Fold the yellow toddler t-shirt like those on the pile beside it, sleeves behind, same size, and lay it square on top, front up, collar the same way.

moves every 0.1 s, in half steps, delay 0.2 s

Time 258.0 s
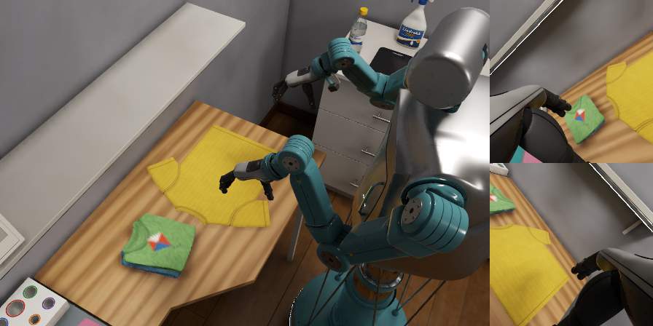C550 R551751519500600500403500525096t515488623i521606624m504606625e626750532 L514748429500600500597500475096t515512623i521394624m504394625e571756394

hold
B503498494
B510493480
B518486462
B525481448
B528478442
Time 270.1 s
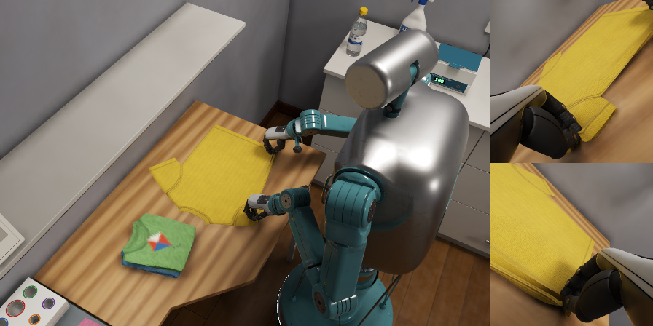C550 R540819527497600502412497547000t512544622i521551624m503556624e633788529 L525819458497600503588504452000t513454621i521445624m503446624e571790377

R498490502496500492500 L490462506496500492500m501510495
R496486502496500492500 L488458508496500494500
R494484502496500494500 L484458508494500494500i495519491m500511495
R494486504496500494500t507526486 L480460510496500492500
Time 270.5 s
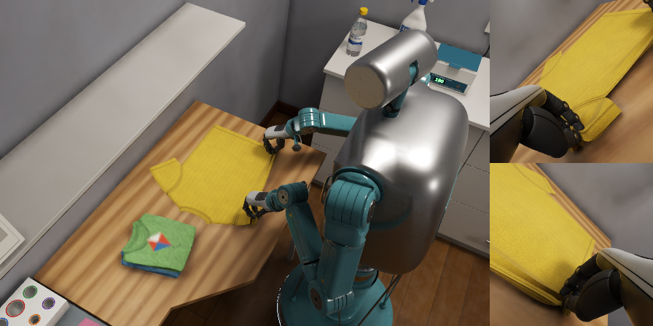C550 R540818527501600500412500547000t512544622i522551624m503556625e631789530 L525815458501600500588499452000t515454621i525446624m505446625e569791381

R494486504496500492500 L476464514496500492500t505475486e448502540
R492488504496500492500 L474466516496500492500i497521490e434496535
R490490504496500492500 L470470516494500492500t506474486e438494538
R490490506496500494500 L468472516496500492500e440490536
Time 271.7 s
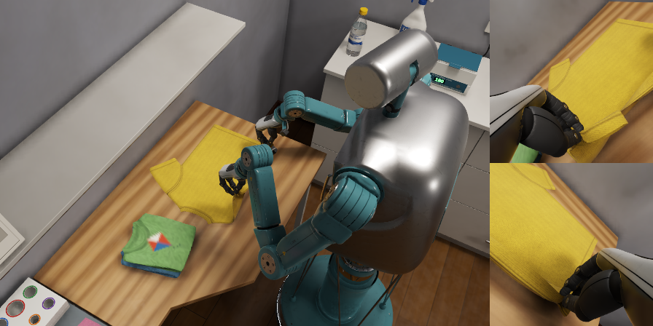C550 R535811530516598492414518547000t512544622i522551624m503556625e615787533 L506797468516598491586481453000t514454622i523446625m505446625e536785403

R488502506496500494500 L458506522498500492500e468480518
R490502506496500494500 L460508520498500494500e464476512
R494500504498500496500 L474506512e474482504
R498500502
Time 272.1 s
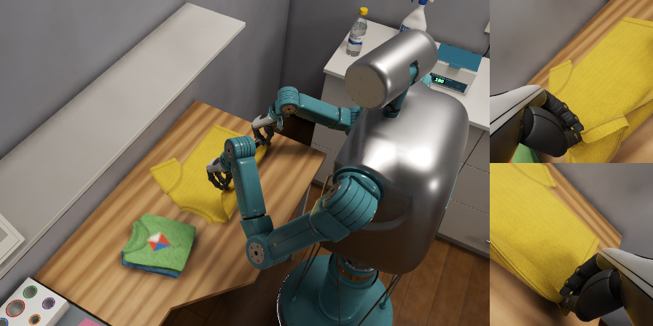C550 R533811531521597489415524546000t512544622i522551624m503556625e611785533 L498797473522597488585475454000t514454622i523446625m505446625e528780407

R500500500 L500500500500500500500
hold
hold
hold
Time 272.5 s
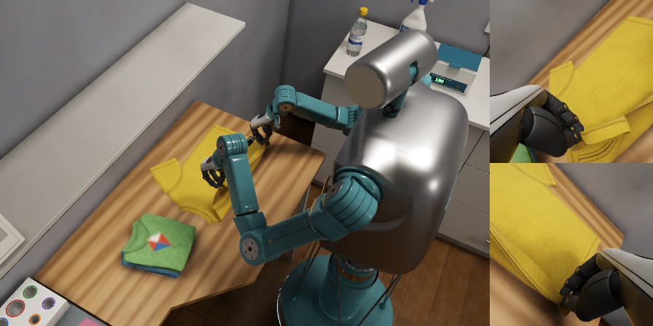C550 R532811532523597488415526546000t512544622i522551624m503556625e609785534 L494798474523596487585474454000t514454622i523446625m505446625e524778408

L500500500
hold
hold
hold
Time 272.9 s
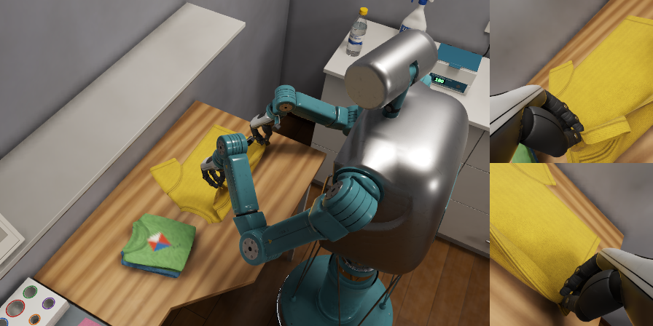C550 R532811532522597488415526546000t512544622i522551624m503556625e609785534 L494798474523596487585473454000t514454622i523446625m505446625e524778408

R496502502498500496500 L484508508498498498500
R492504504498500492500 L470518518498498494500
R490504506496502490500 L466524522496500492500e480480518
R492506504496502490500 L470526520496500492500t505474486e474474512
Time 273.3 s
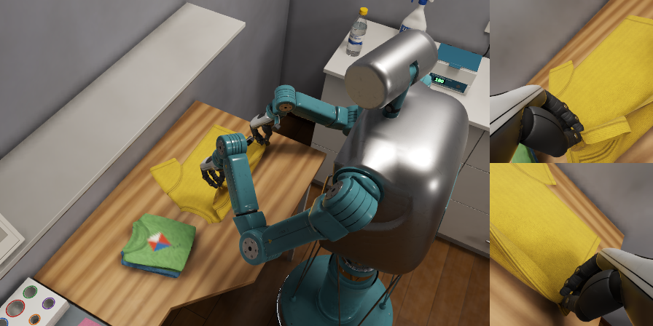C550 R532811532523596487415527546000t512545622i522551624m503556625e609785534 L493799475524596487585473454000t514454622i523446625m505446625e524778409

R494506504496500492500m502488495 L472526516496500492500e478478510
R494506506496500492500 L476530514496500492500e480480512
R494508506494500492500i498482491 L480532512496500492500m500512494e482482508
R494508504494500492500 L482532510496500492500e488484510
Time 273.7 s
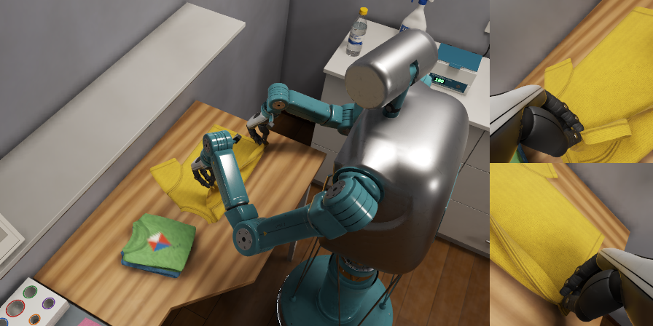C550 R531812533530594485418534545000t512545622i522551624m504556625e604783534 L487804479530594484583466456000t514454622i523446625m505446625e519773412

R496508504496500492500 L486532508498500492500e494490514
R496508504496500492500 L492530508498500494500e494490512
R496510504496500494500 L494528504496500494500e492490506
R496510502498500496500 L496524502e492490502
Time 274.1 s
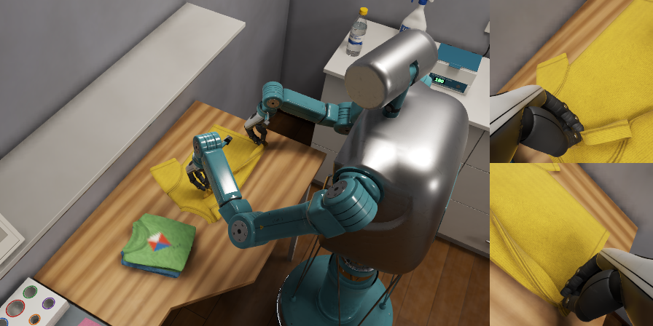C550 R530814534536592481420540544000t512545622i520551624m505556626e601782534 L483811481536591481580459457000t514454622i523446625m505446625e517769415

L498514500
hold
hold
hold
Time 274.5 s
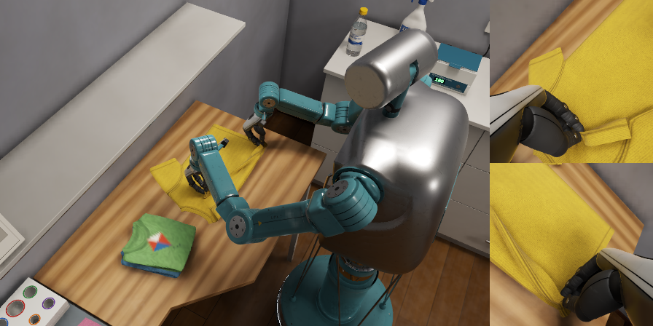C550 R529816534539590479421544543000t512545622i520551624m505556626e599781534 L483815482538590479579456457000t514454622i523446625m505446625e515768416

R504502500 L504500498500500498500
R506500500498498500500 L508500496
R506500498t506518492i500488494m500492495 L508500496t504482492i497514493m500507496
R504498498t504503499i500498499m499497498 L506500498t502497499i497505498m500502498
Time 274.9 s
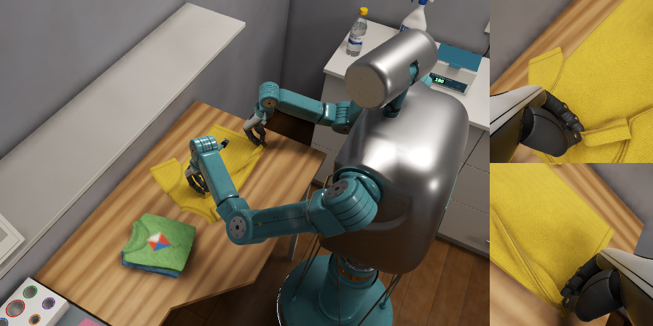C550 R529816534539590479421544543000t512545622i520551624m505556626e600781534 L483815481539590479579456457000t514454622i523446625m505446625e515768416

R502498498t503487502i500511501m499507499 L504496498t501513502i499493500m500492500
R500496500t504490503i499506501m500502500 Lt502510503i498497500m500497500
R500496500t504485503i500511501m500507501 L500496500t502516502i499492500m500493500
R500494500t501494501i500504500m500503500 L500494502t501506501i500496500m500497500
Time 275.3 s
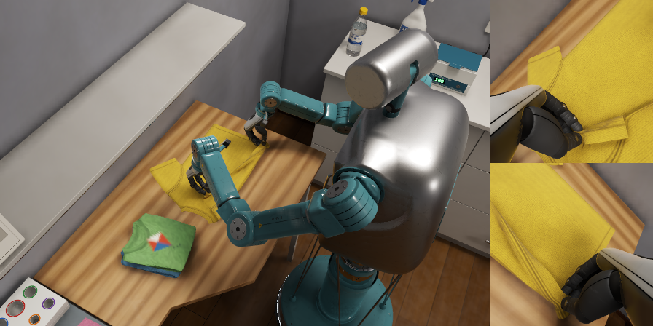C550 R530815534539590479421544542004t514539623i521557625m504559624e600782534 L484815481539590479579456457003t514460623i522443625m504442625e516769415

R500494500t500492500i500508500m500508500 L498492502t500508500i500493500m500493500
R498492502 L498492502t500506500i500494500m500493500
R496490502502500502500 L498492502500500502500i500495500
R494488502502500504500 L496490502502500504500
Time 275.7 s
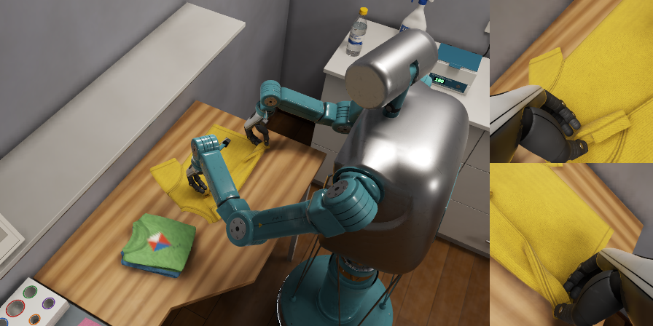C550 R530814534539590479421544542023t516528624i521566625m504566625e600781534 L484814481539590479579456457021t515471624i521436625m504435625e515768415

R490486504504500506500 L494486502504500508500
R488482506506500510500 L492482504506500510500
R484478508508500516500 L490478504508500514500
R482476510510500518500 L488476506510500518500
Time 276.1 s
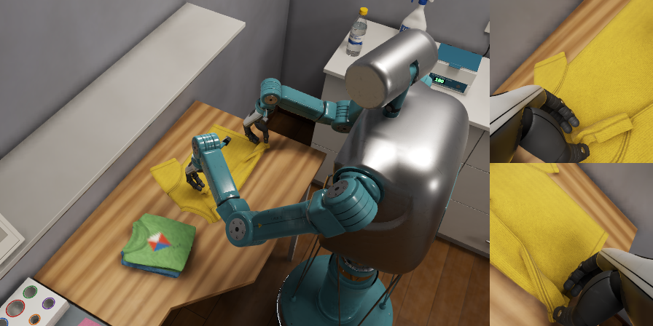C550 R528811535536592481419540543028t515525624i521568625m504568625e599781535 L483811482535592481581460457028t515475624i521432625m504431625e515768414

R480474512510500520500 L488474506510500520500
R478472512510500520500 L486472508510500520500
R478470514512500520500 L486470508512500520500
R478470512512500522500 L486472508512500520500
